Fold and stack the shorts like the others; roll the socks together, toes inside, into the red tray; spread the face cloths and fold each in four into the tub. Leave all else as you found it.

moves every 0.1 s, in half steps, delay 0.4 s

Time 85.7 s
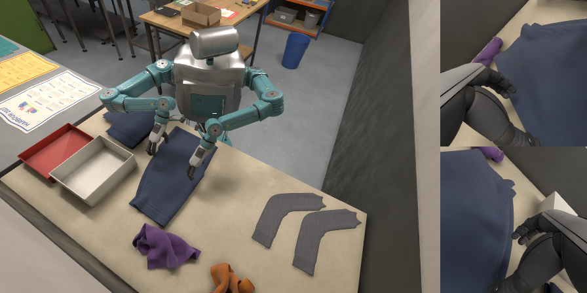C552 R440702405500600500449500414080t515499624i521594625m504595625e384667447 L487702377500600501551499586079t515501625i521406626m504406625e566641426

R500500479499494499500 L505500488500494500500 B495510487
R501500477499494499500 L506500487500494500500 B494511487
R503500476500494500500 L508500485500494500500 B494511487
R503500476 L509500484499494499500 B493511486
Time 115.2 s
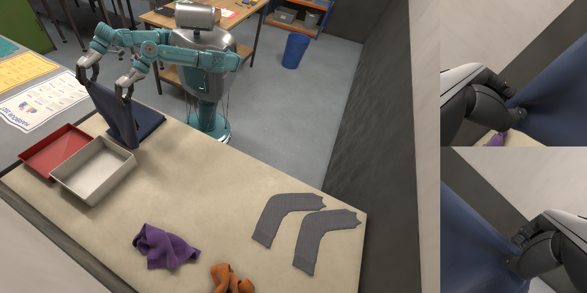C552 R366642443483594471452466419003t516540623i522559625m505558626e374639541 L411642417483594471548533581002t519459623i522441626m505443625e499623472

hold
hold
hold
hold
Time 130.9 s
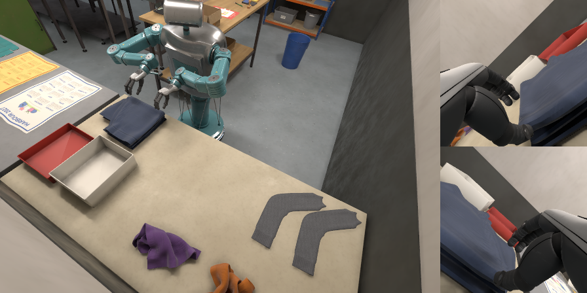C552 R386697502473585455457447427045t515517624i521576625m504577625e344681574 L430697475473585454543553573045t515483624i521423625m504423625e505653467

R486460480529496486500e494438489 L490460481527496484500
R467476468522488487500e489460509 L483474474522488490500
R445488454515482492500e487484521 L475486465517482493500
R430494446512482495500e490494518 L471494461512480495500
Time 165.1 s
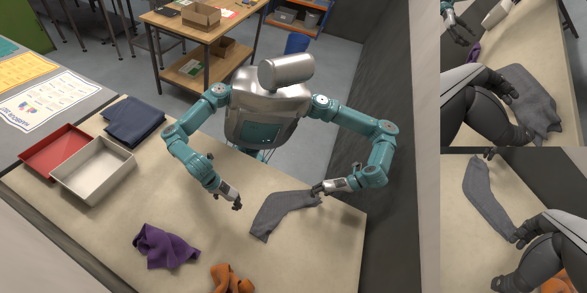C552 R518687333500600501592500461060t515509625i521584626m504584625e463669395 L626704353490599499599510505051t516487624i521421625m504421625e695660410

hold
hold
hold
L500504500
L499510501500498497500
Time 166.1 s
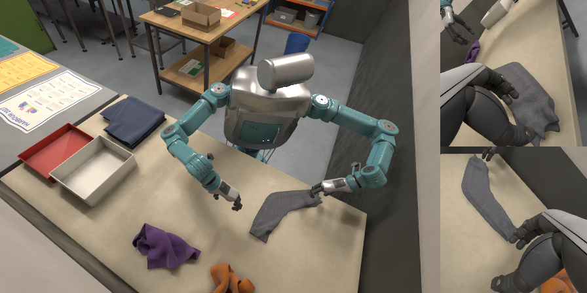C552 R519687333500600500592500461060t515509625i521584626m504584625e463669395 L626706353491600499599509506051t516487624i521421625m504421625e695660410

L496514502501496496500
L499506501
hold
hold
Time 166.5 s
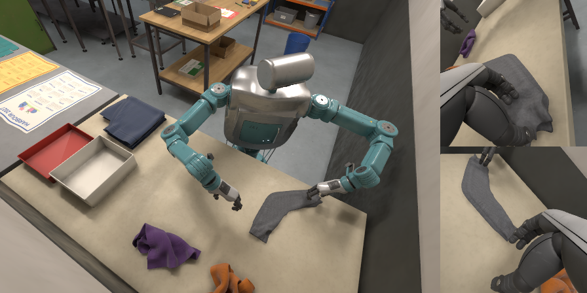C552 R519687333500600501592500460060t515509625i521584626m504584625e463669395 L625712354498600500599502512051t516487624i521421625m504421625e695661409

hold
L500502500
L500504500
L500506500
L500506500
L500506500
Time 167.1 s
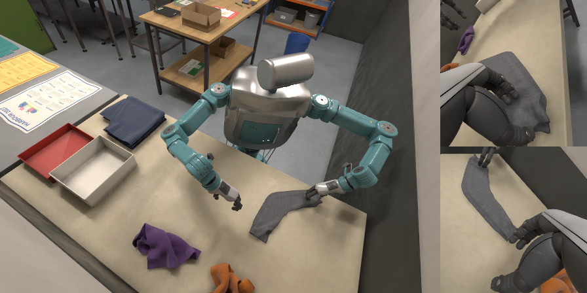C552 R519687333500600500592500461060t515509625i521584626m504584625e463669395 L625713354498600500599502513051t516487624i521421625m504421625e695661409

L500504500
L500504500
L500506500
L500506500t500499500i500501500
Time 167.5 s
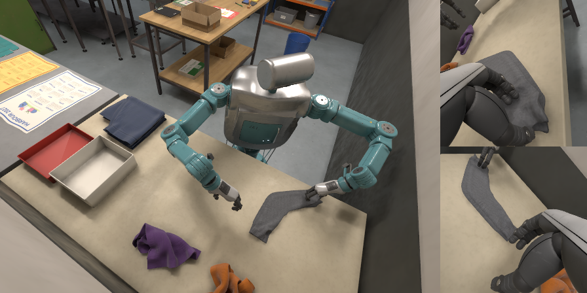C552 R519687333500600500592500461060t515509625i521584626m504584625e463669395 L625714354498600500599502513051t516487624i521421625m504421625e695662409

L499506499t500488499i500508499m500504499
L497506500t501474495i500517497m500509498
L496506499t503461489i499526494m500514497
L496504499t503465487i499525493m500515497
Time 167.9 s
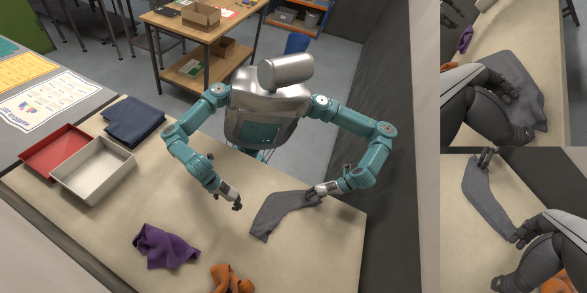C552 R519687333500600500592500461060t515509625i521584626m504584625e463669395 L625715354498600500599502513051t516487624i521421625m504421625e695662409

L496504499t502480493i499516495m500511498
L494502500t501493499i500509498m500506500
L494504500t500499501i500506500m500502501
L494504500t500500501i500505500m500501501
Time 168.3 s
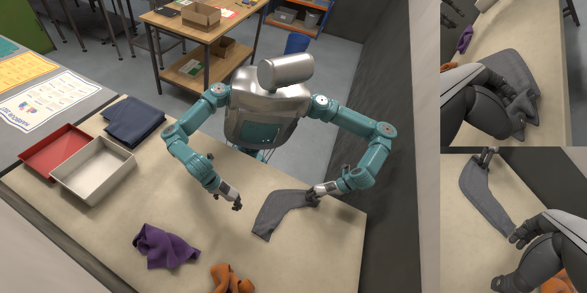C552 R519687333500600500592500460060t515509625i521584626m504584625e463669395 L624716354498600500599502513007t517458618i521439622m504432623e694662409

L494506500t499506503i500499501m500498502
L494506500t499511503i500495501m500496502
L494506500t499513504i501493502m500496502
L494506498t499509503i501495502m500498502
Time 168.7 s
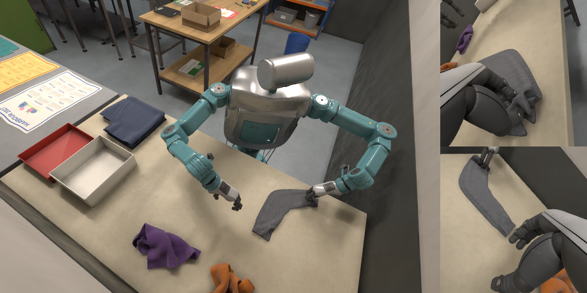C552 R519687333500600500592500461060t515509625i521584626m504584625e463669395 L623716354498600500599502513003t516458620i521441623m504438623e694662408

L494506498t500503502i501495502m500497502
L496506499t501488497i500504499m500502500
L494506500t502475491i499513496m500506498
L494506500t504464483i499521491m500511496
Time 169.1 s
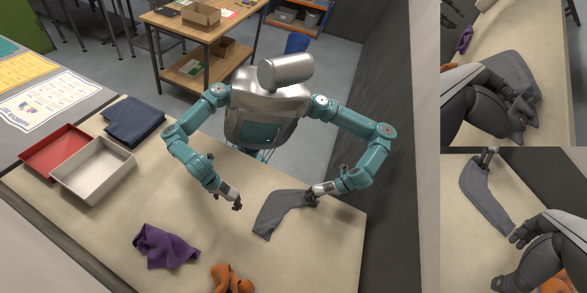C552 R519687333500600500592500461060t515509625i521584626m504584625e463669395 L622715354498600500599502513015t515468623i521439624m504437624e694663407

L496504499t504470484i499519491m500510496
L496504499t504470484i499519491m501509496
L494506500i498520491m501509497
L494506500t504470483
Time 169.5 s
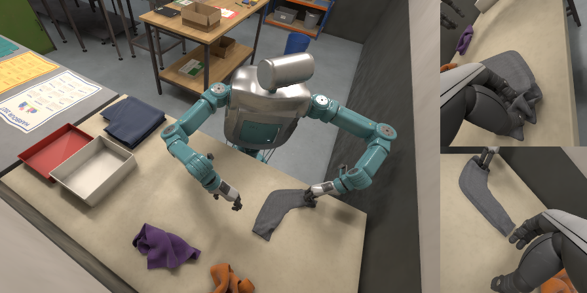C552 R519687333500600501592500460060t515509625i521584626m504584625e463669395 L621716353498600500599502513003t516459622i521442623m504440623e693663407

L494504500t504469483i495520491m500510496
L496506499i500522490m500510496
L496506499
Lt507468482i501522490m501511496
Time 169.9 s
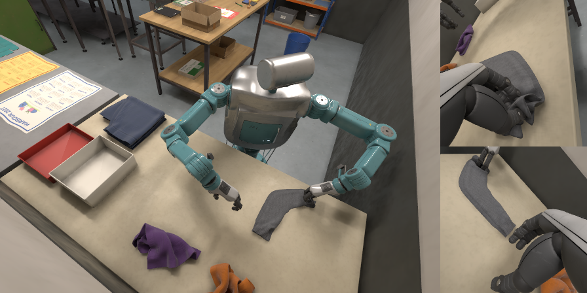C552 R519687333500600500592500461060t515509625i521584626m504584625e463669395 L620716353498600500599502513001t515458622i522443623m505442623e693663406

hold
Lt506467482
Li498522489m500511495
hold
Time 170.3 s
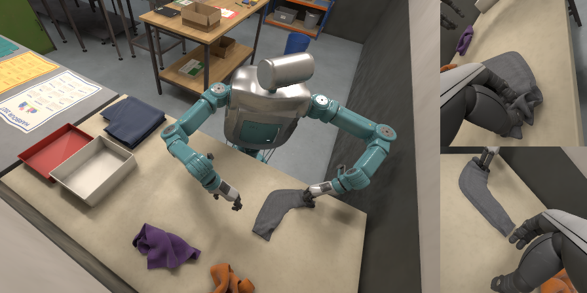C552 R519687333500600500592500461060t515509625i521584626m504584625e463669395 L619715353498600500599502513000t514459622i521443624m504443624e692663405

Li498523489
hold
Lt506466481
L500506500t506466481
L500504500500500497500
L500504500500500494500
L499502499502500489500
L497500500503500481500m500512495
L496498499503502476500i499524488
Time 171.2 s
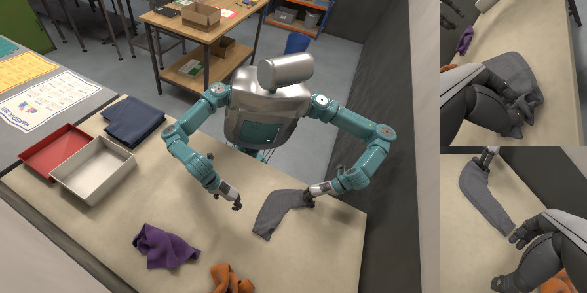C552 R519687333500600500592500461060t515509625i521584626m504584625e463669395 L619715353498600500599502513000t514459623i521443624m505443624e692663405

L493496499504502471500
L493494499504500469500t506465480
L493492499505500467500m501511494
L490492499505500467500
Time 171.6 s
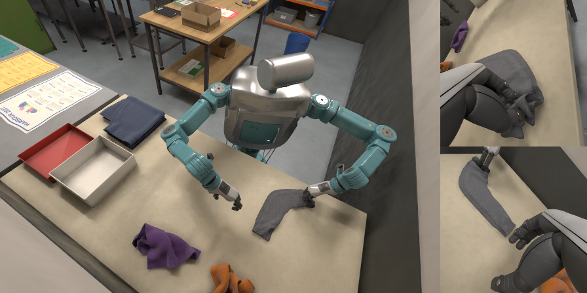C552 R519687333500600500592500460060t515509625i521584626m504584625e463669395 L619715353508600501599492513000t514459623i521443624m504444624e690662401

L490494499504500469500
L491494498504500469500
L491494498504500469500
L490494499504500469500e449478461
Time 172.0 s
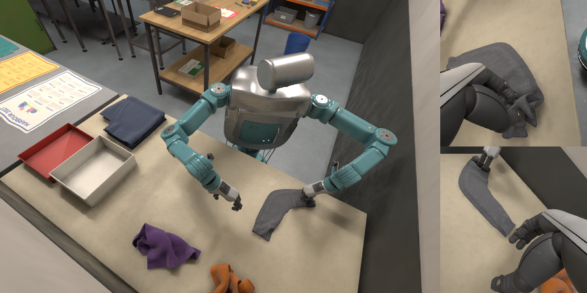C552 R519687333500600500592500461060t515509625i521584626m504584625e463669395 L618714353528596504595472512000t514459623i521444624m504444624e685660395

L490494499502500467500
L487496499504500469500
L487498499504500469500
L489498498504500469500
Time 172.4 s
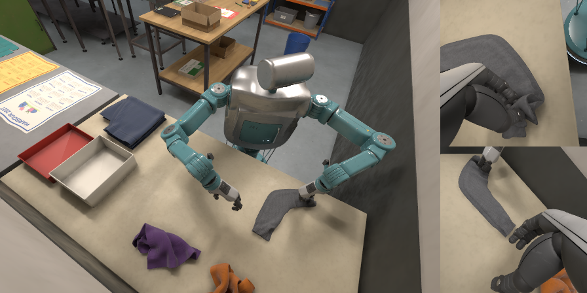C552 R519687333500600500592500461060t515509625i521584626m504584625e463669395 L617712353549587507586451511000t514459623i521444624m504444624e676657386

L486498498504500469500
L487500499505500467500
L487502499504500469500e438488477
L486502498504502469500e432476480
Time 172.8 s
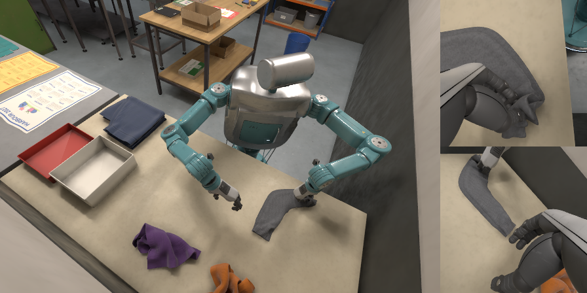C552 R519687333500600501592500460060t515509625i521584626m504584625e463669395 L615710353570571509570429509000t514459623i521444624m504445624e661653377

L486502498504502469500e430476483
L486502498504500469500e428480487
L487504499504500469500e426484490
L487504499504500471500e427486494
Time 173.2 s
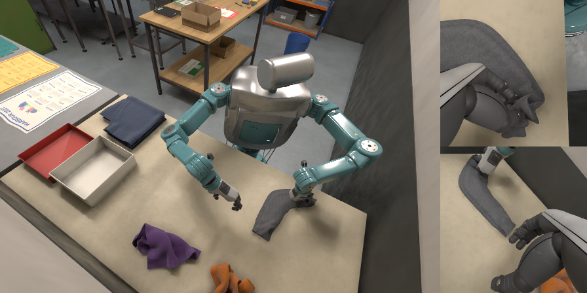C552 R519687333500600501592500460060t515509625i521584626m504584625e463669395 L613710353584552511552415507000t514459623i521444624m504445624e648650372

L489504498504500474500e436496497
L491504498502500480500
L493506499502500486500t506463479
Lm500510495
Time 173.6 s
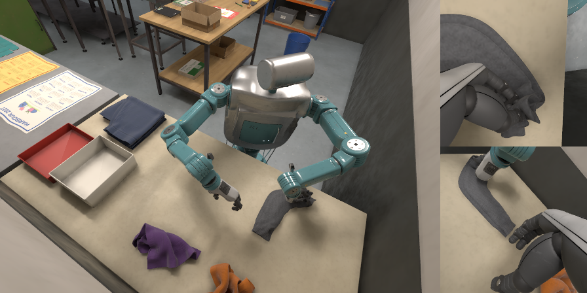C552 R519687333500600500592500461060t515509625i521584626m504584625e463669395 L611709352594531512531405504000t514460623i521444624m504445624e632646370

hold
L500506500501502499500i499523489
hold
L501506499501500499500
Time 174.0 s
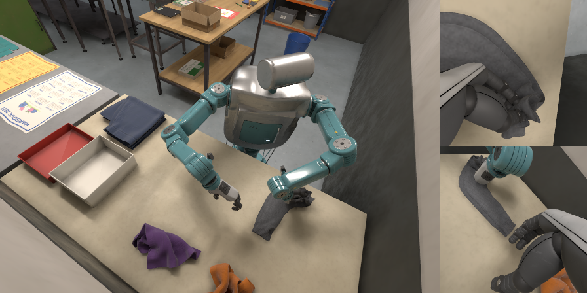C552 R519687333500600500592500461060t515509625i521584626m504584625e463669395 L609709352598518513518402503000t514460623i521445624m504446624e625647369

Lt506462479i499524488
Lm501509495
hold
Lt506461478
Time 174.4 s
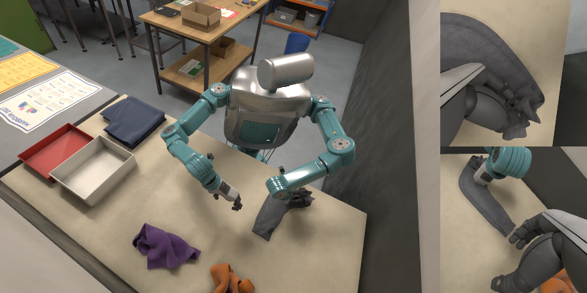C552 R519687333500600500592500461060t515509625i521584626m504584625e463669395 L609709352598518512517402502000t514460624i520445624m503447623e625647369

L501504501m502509495
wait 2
L501502501t506461478
L501500501t505466483i499520490m500508496
L501498501t502482493i500511496m499503498
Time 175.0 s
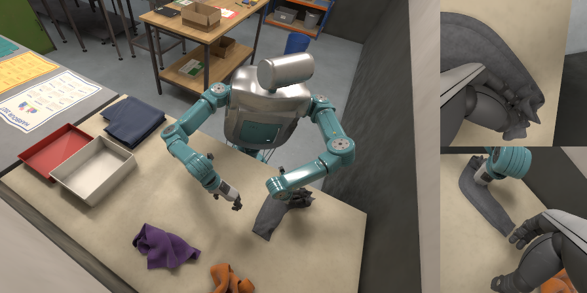C552 R519687333500600500592500460060t515509625i521584626m504584625e463669395 L609709352598517512517402503000t514461624i521445625m503447624e625647369

L504496501t501502499i500497500m499495500
L504492501t500502500i500498501m499497501
L503490500t500508500i499492500m500491501
L501490499t500505501i500496501m500495502
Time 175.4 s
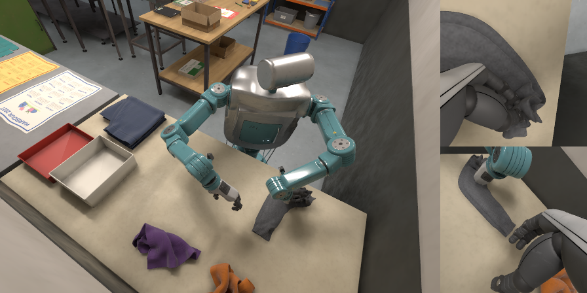C552 R519687333500600500592500460060t515509625i521584626m504584625e463669395 L609709352598517512517402503000t515461624i521445625m505447624e625647369

L500492500t500509500i500492500m500492500
L501492501t500502500i500499500m500499500
L501492501t500506500i500495500m500495500
L500492500t500501500i500499500m500499500
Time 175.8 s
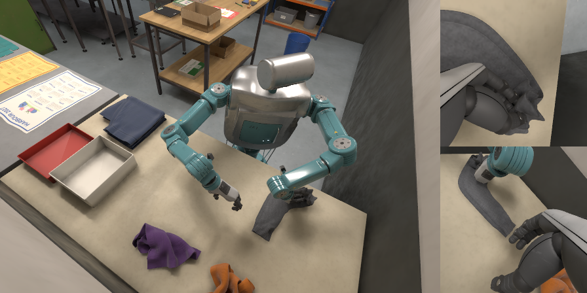C552 R519687333500600500592500461060t515509625i521584626m504584625e463669395 L610707352598517512517401502009t515465624i521441625m504440625e626646370

L500494500t500506500i500494500m500494500
L500494500t500501500i500499500m500499500
L500494500t500506500i500495500m500494500
L499492499500500503500t501501500i500498500m500498500
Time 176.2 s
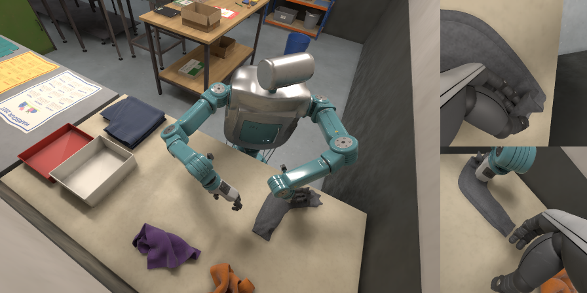C552 R519687333500600500592500461060t515509625i521584626m504584625e463669395 L610705352598517512517401502020t515471624i521436626m504435625e627645370

L489492498499500507500t501506500i500494500m500494500
L476490497498500511500t500501500i500498500m500498500
L467488495498498514500t500506500i500495500m500495500
L467488495500498516500t500501500i500499500m500499500
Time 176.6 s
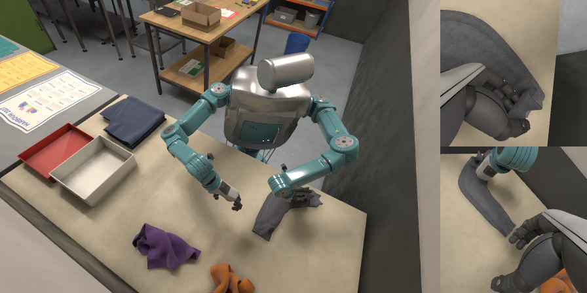C552 R519687333500600500592500461060t515509625i521584626m504584625e463669395 L610704352598517512517402502028t515475624i521432626m504431625e627645370

L476490497498500520500t500506500i500495500m500495500
L490488499496500526500t500501500i500499500m500499500e531480504
L501486499495500530500t500506500i500494500m500495500e553478507
L506486500496500534500t500501500i500499500m500499500e560482508
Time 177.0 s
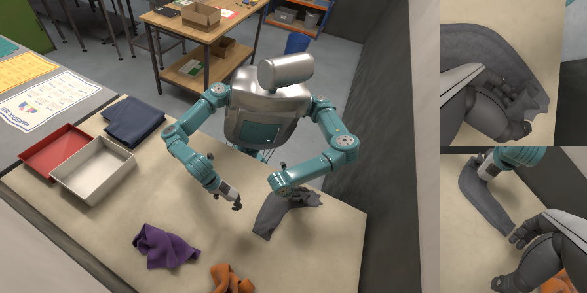C552 R519687333500600500592500460060t515509625i521584626m504584625e463669395 L605702351596526513526403503037t515479624i521427626m504427625e626643370

L507484501495500536500t500506500i500495500m500495500
L509482502495498536500t500501500i500500499m501500500
L510482501495498536500t500506500i500495500m500495500
L510484501496500534500t500501500i500499500m500500499
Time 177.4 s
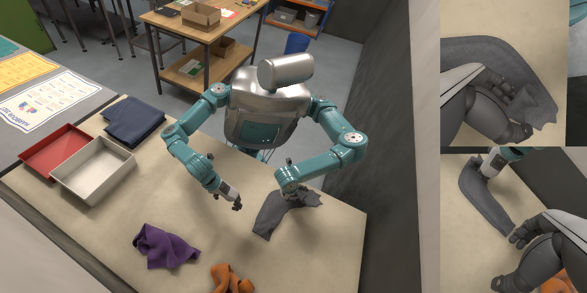C552 R519687333500600500592500461060t515509625i521584626m504584625e463669395 L602700351589544511544410506044t515483624i521423626m504423626e632640371

L511486502496500534500t500506500i500494500m500494500
L513486501495500536500t500501500i500499500m500499500
L514488502495500536500t500506500i500494500m500494500
L514490502495500536500t500501500i500499500m500499500
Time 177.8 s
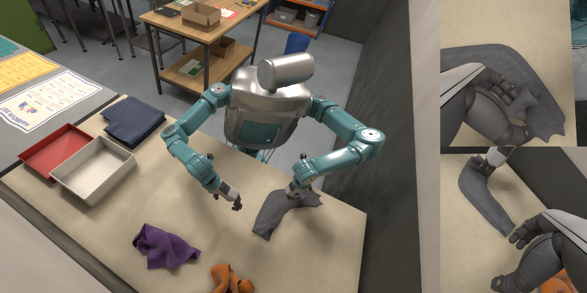C552 R519687333500600500592500461060t515509625i521584626m504584625e463669395 L604697351574567510566425509052t515487624i521420625m504420626e647638374

L514494502497500537500t500506500i500495500m500494500
L517496502498500536500t500501500i500499500m500499500e563520537
L520498502496500534500t500506500i500494500m500494500e562522542
L523500501495498536500t501501500i500499500m500499500e561524546
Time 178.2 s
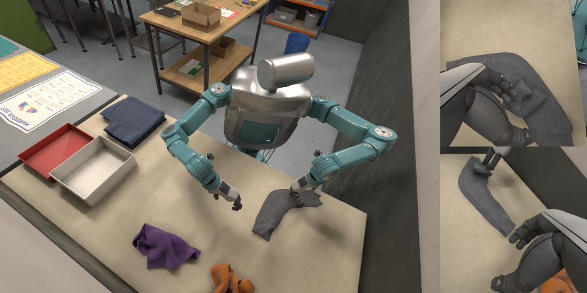C552 R519687333500600500592500461060t515509625i521584626m504584625e463669395 L605695352554584507583445511060t515490624i521415625m504416625e662640379

L524502503495498536500t501505500i500495500m500495500
L526506504496500534500t500501500i500499500m500499500
L529506504495500536500t500504500i500496500m500496500
L530508505495500536500t500501500i500499500m500499500
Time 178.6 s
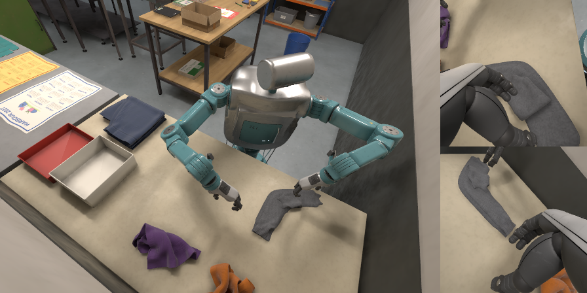C552 R519687333500600500592500461060t515509625i521584626m504584625e463669395 L609694352527596504595473513069t515495624i521411625m504411625e678646389

L531508504495500533500t500504500i500497500m500497500
L529510504496500529500t500502500i500499500m500499500
L520508502497500521500t500503500i500498500m500498500
L513506501498500514500t500501500
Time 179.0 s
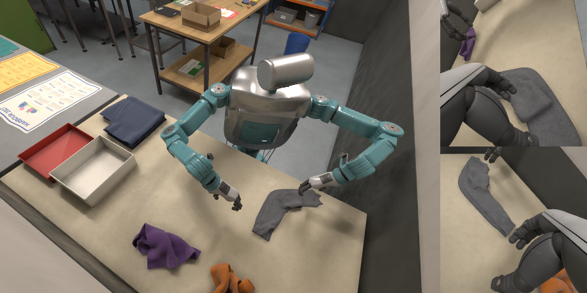C552 R519687333500600500592500461060t515509625i521584626m504584625e463669395 L613696352504600501599496513074t515497624i521408626m504408625e687651398

L507504501499500507500
hold
L500500500
hold
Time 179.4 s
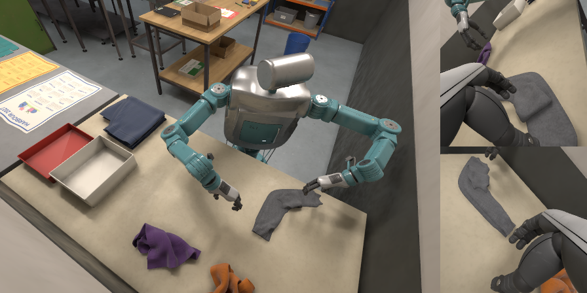C552 R519687333500600500592500461060t515509625i521584626m504584625e463669395 L617697353485599498598515513079t515500624i521407626m504407625e694656408

Lt500499500
L503502500
L504506498501502499500m500501500
L510512498503504497500t500498500i500501500
L514518499501504496500t500489501i500506501m500504500
L517522499501506493500t500497500i500502500m500503500
